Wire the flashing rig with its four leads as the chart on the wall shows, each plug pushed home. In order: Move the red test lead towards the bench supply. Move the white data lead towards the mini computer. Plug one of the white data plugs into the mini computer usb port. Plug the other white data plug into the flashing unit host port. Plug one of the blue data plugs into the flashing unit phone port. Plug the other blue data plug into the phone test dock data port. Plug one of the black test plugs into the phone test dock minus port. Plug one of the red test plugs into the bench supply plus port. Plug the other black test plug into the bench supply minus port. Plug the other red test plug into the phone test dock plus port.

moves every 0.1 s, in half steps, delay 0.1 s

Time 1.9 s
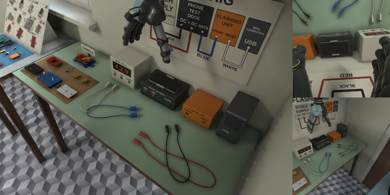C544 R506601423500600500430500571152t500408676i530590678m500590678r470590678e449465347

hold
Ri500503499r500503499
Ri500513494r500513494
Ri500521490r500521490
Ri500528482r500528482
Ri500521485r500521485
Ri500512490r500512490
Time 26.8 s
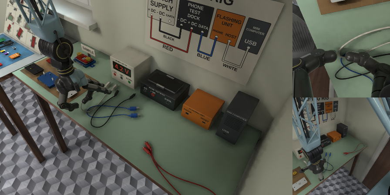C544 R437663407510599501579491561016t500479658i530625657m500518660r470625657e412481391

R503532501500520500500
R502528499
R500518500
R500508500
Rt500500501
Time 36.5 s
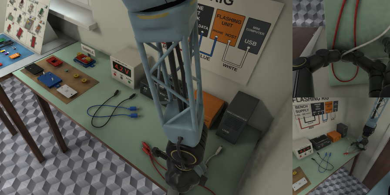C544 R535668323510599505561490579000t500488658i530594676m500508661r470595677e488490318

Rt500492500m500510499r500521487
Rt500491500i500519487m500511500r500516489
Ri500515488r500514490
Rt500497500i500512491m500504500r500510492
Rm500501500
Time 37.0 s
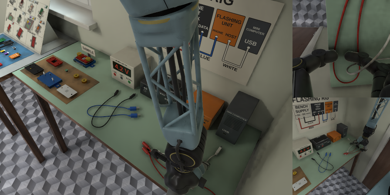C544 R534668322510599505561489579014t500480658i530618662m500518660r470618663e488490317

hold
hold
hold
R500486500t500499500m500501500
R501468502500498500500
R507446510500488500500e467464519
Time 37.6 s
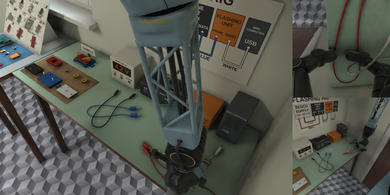C544 R534668322510599505561489579017t500479658i530625657m500519660r470625657e488490317

R515438520500474500500
R533454536499454503500
R544480546499438503500
R550498555499428503500
R550498555499426503500
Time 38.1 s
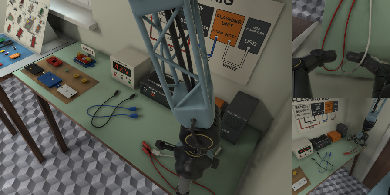C544 R540657329508599508535490593018t500479658i530625657m500520660r470625657e483484320

R548496556499428503500
R550498555501428502500
R551498557501428502500
R550496555499428503500e527538506
R549496557498428501500e525540513
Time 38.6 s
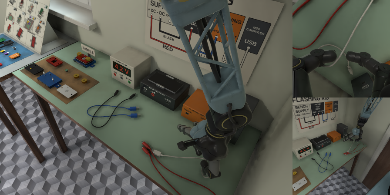C544 R553656343499600510470491595018t500479658i530625657m500520660r470625657e489492319

R549498557498428501500e526542510
R545498553498432501500e525542509
R540500548500442500500e522540510
R527510532500460500500
R513516516500478500500
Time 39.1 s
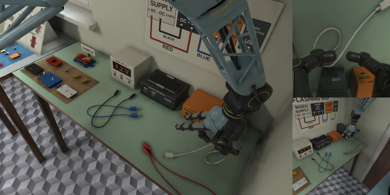C544 R565655357493600506421491561018t500479658i530625657m500520660r470625657e495503322

R505512507
hold
hold
R500500500
R499500498t500498500m500502500
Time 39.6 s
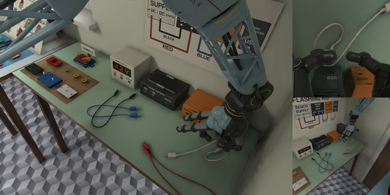C544 R566658359492600505415491553018t500479658i530625657m500520660r470625657e497506323

R492500491499504498500t500497500m500503500
R482500479499508498500
R473498468499514498500
R467498460499518498500
R463498455499520498500
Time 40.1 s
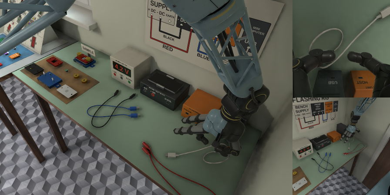C544 R563658354494600505419492559024t500476658i530625657m500523660r470625657e496503322

R460498454497520499500
R463496455497520499500
R462492458497518499500
R463482459497514499500
R465472465497510499500
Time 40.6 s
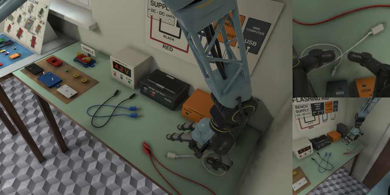C544 R553657343496600504430495572024t500476658i530625657m500523660r470625657e491495318

R469462474497502497500
R475454482497496497500
R479448487497492497500
R483446490497490499500
R487454495497490499500
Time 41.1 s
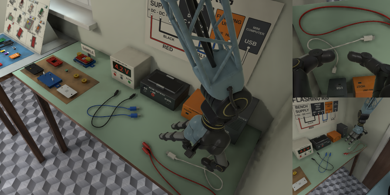C544 R546646337500600502430499571024t500476658i530625657m500523660r470625657e482484316

R490466498497494499500
R495482498
R499492498498498501500
hold
hold
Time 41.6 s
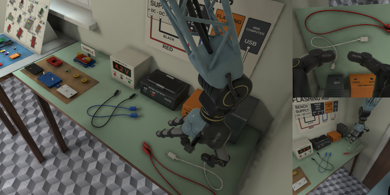C544 R544639336500600500427500568024t500476658i530625657m500523660r470625657e477478315

R509506507t500498500m500501500
R520512515503502501500e517518510
R538524527504502505500
R551532537504502505500
R565542544505504507500
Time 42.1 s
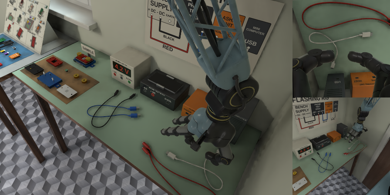C544 R550643340498600502427497569026t500474657i530625657m500524660r470625657e481482317

R572546552507504506500
R576546554509504507500
R575546553509504505500
R566546546507504506500
R554546540506502504500
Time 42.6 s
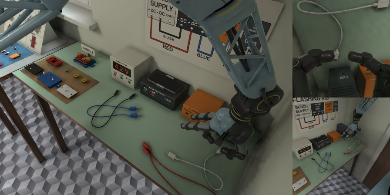C544 R568654353491599508430489571026t500474657i530625657m500524660r470625657e495502319

R532540523
R512532508
R501516502
R500506500
hold
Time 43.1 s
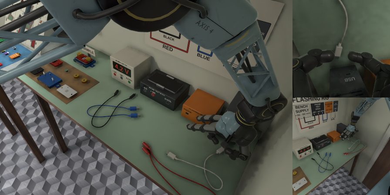C544 R574662357490599510431486571026t500474657i530625657m500524660r470625657e502514321

hold
R500512500503500503500
R500526500504500505500
R502534499504500505500
R501530502
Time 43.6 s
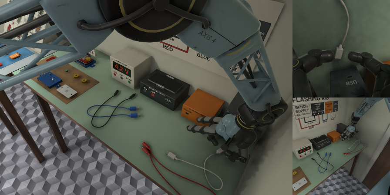C544 R574666357488599512431483571026t500474657i530625657m500524660r470625657e503517319

R500516500
hold
hold
Rt500502500m500498500
Rt500506500m500495500
hold
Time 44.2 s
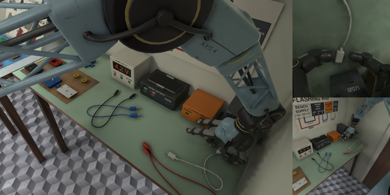C544 R574669357488598512431483570026t500474657i530625657m500523660r470625657e504520319

R500500500m500495500
Rt500503500m500495500
Rt500502500m500495500
Rt500503500m500495500
Rt500503500m500495500
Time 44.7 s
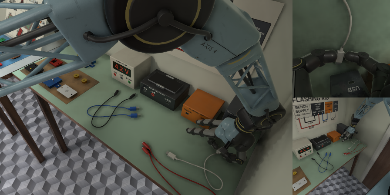C544 R574669357488598512431483570013t500480658i530625657m500516660r470625657e504520319

Rt500501500m500499500
Rt500501499i500499501m500497498r500498501
Rt500502498i500495505m500495497r500493506
R500496500i500493506r500493506
R500488500t500503499i500492507m500495498r500492506
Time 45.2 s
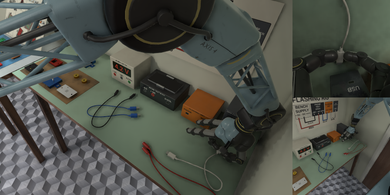C544 R574669357488598512431483570010t500481658i530624658m500514660r470622658e504520319

R500476500t500503499i500492506r500492506
R500472500i500492506m500495498r500492506e491480504
R500478500r500492505
Ri500494504r500492505
Ri500495503r500492505
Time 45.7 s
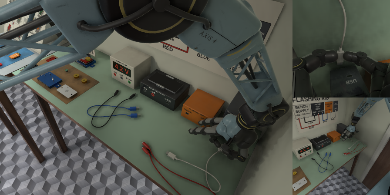C544 R574664357488598512431483570009t500481658i530612667m500513660r470611668e503517319

Rr500493504
R498498501500498500500t500504498i500496502m500493497
R498496505501492497500t500506497i500496502m500490495
R498492510503482497500t500508496i500495503m500487493r500497502
R496488517504470494500i500494503r500496502
